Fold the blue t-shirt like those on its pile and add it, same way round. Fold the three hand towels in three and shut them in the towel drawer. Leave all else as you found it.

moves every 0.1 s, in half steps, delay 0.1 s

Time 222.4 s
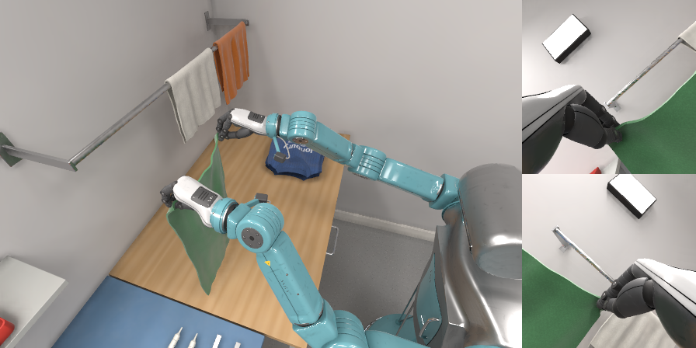C544 R466609402424562520440422515000t512548623i521543623m503552627e573643405 L446609345429562533556578474000t515464625i521451625m505452625e530649286

R489514504 L487516505
R492506503
R498502501
R502498499501500502500
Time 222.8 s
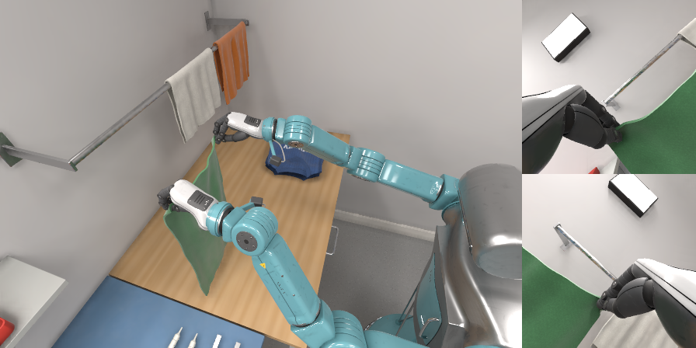C544 R465611403424562520440422515000t512548623i521543623m503552627e573644404 L444611346429562533556579474000t515464625i521451625m505452625e530650286

R501500502 L500500500
hold
hold
hold
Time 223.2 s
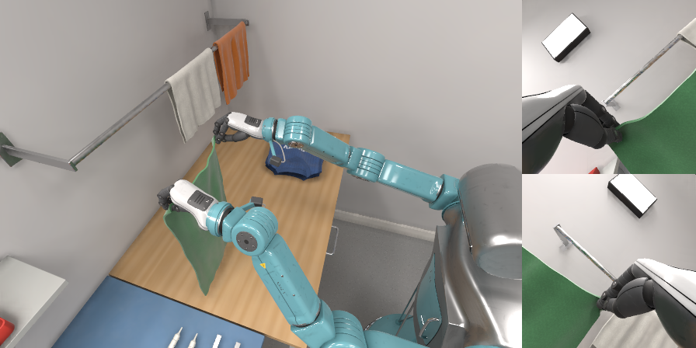C544 R465611403424561520440421515000t512548623i521543623m503552627e573644405 L444611346429562533556579474000t515464625i521451625m505452625e530650286

hold
hold
hold
hold
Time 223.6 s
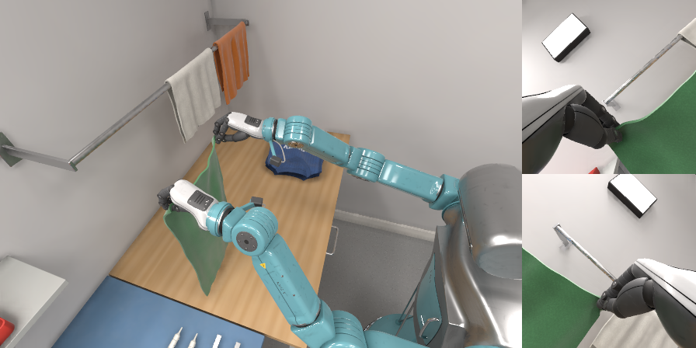C544 R465611403424561520440421515000t512548623i521543623m503552627e573644405 L444611346429562533556579474000t515464625i521451625m505452625e530650286

hold
hold
hold
hold
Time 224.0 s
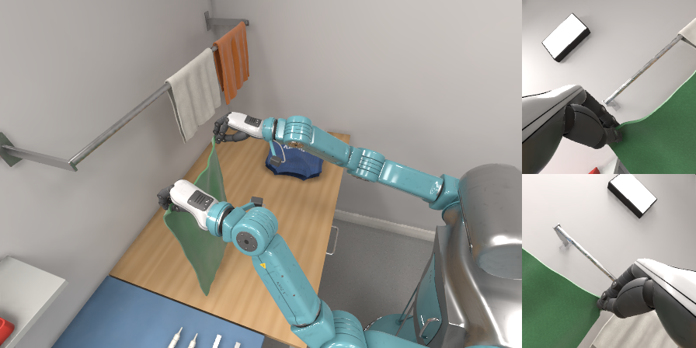C544 R465611403424561520440421515000t512548623i521543623m503552627e573644405 L444611346429562533556579474000t515464625i521451625m505452625e530650286

hold
hold
hold
hold
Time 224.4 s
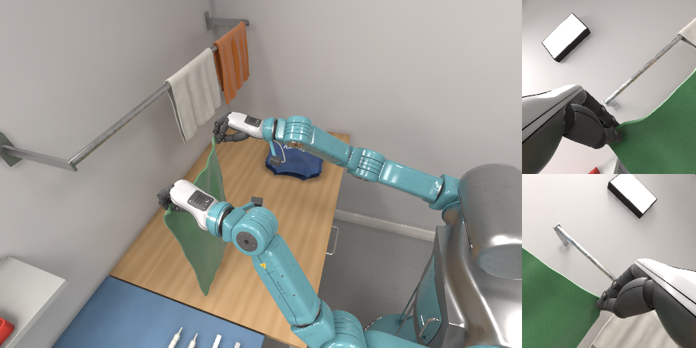C544 R465611403424561520440421515000t512548623i521543623m503552627e573644405 L444611346429562533556579474000t515464625i521451625m505452625e530650286

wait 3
R500508500 L500508500
R500518500 L500518500
R500524500 L500524500
R502524499 L500524500
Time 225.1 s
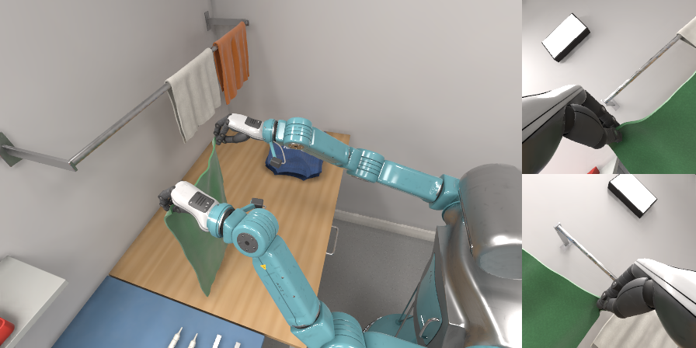C544 R465614403424561520441421515000t512548623i521543623m503552627e573647406 L445614346429562533556579474000t515464625i521451625m505452625e530653285

R502524499e501514516 L502524499
R504524499499500498500e503514516 L504524499
R509520497 L509522497499500498500
R517518494499500496500 L517520494499500496500
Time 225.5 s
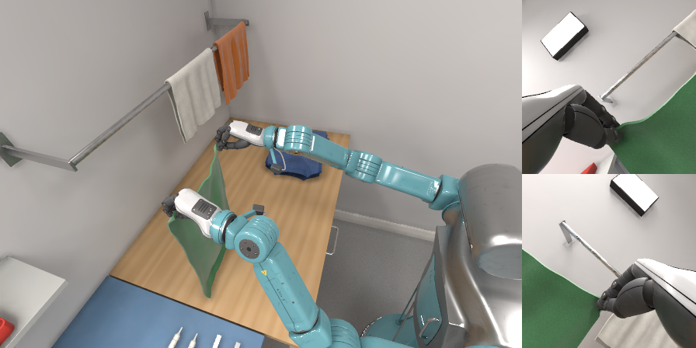C544 R466619402424562520440421515000t512548623i521543623m503552627e573651410 L445619346429562533556579474000t515464625i521451625m505452625e529658283

R525520491 L526518491
R532520489499500496500 L532518489497500497500
R533522491499500496500 L532520489
R530522490499500496500 L530522490499500496500
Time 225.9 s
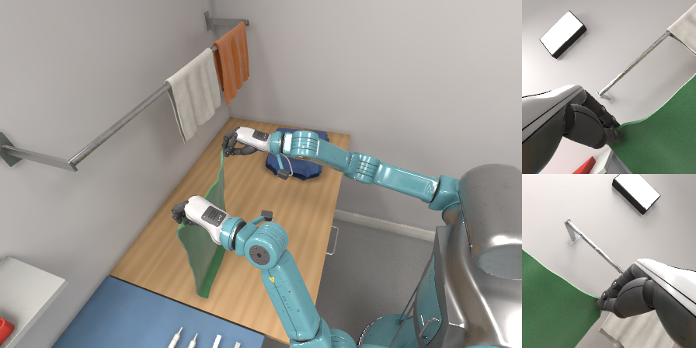C544 R471623401425564520438423516000t512548623i521543623m503552627e575657414 L451623344430564532558577473000t515464625i521451625m505452625e528665280

R528524490498500494500 L528524490498500494500
R526526489497500492500 L526526489497500492500e499518479
R526528491498500494500 L526528491498500494500
R526530489498500494500 L526530491498500494500
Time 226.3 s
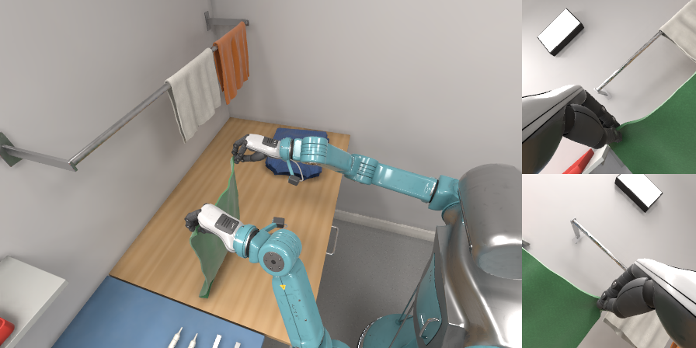C544 R477628399428566519436425517000t512548623i521543623m503552627e576660417 L457628341432566531560575473000t515464625i521451625m505452625e528668277

R526530491497500492500 L526530491495500493500
R528530490499500492500 L528530490495500493500
R528530490500500494500 L528532490497500492500
R528532490497500492500 L528530490497500492500
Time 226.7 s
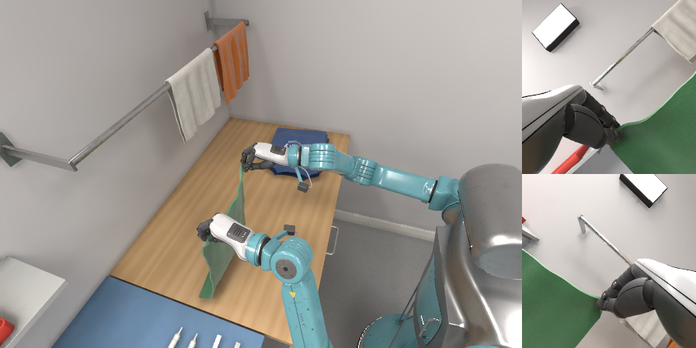C544 R484635396431570518432429518000t512548623i521543623m503552627e578666420 L463636339435570529564571471000t515464625i521451625m505452625e528675273

R528530490497500492500 L526530491497500492500
R528530490497500492500 L528528490495500493500
R526530491499500490500e508508512 L528530490495500493500
R526528491499500490500 L526530491497500492500
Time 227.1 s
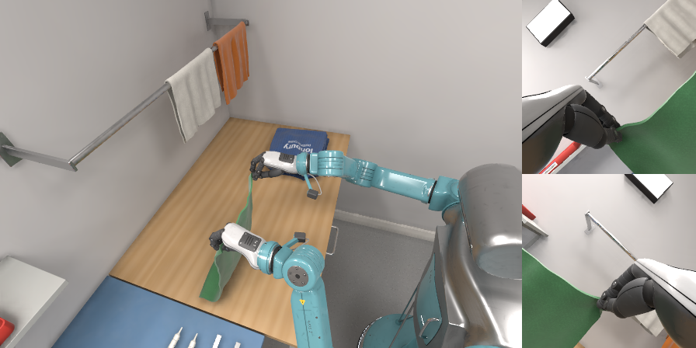C544 R490642394435574517429432519000t512548623i521543623m503552627e579670422 L470642337438574528567568469000t515464625i521451625m505453625e529679270

R526526491497500492500 L526530491497500491500
R526528489497500492500 L526528491495500491500
R525528491497500492500 L525526491495500493500
R525528491497500492500 L525526491497500492500
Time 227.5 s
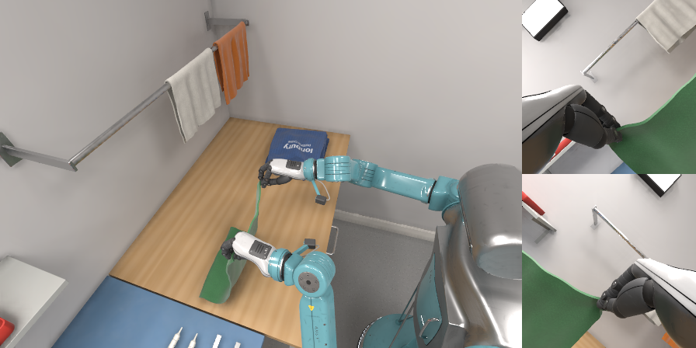C544 R496648392439578516425437520000t512548623i521543623m503552627e581673424 L476649335443578526571563468000t515464625i521451625m505453625e530683268

R525526491497500492500 L523526492497500492500
R523524492499500492500 L523524492498500494500
R521522493500500494500 L521522493498500494500
R521522493498500494500 L521522493498500494500
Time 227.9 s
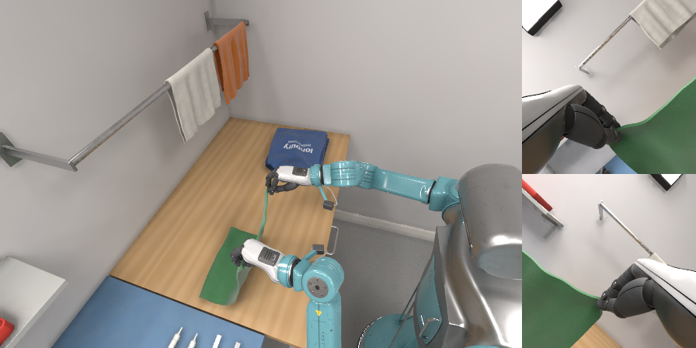C544 R501654390443581515422441520000t512548623i521543623m503552627e582675425 L481654333446581525573559467000t515464625i521451625m505453625e531686266

R519522493498500494500 L519520493496500495500
R517520494498500494500 L517520494496502495500
R517518494498500494500 L517520494498500494500
R515516495 L515516495498500494500
